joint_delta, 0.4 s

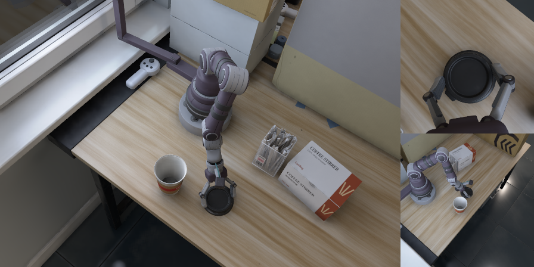R joints -48 50 -19 123 -26 -20 159, 221 202 18, 27 43 -86, 84 -54 -1, 76. Camera 621 313 965, -48 -25 -84, -58 81 9

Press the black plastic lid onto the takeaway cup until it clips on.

R496465494513502523500484
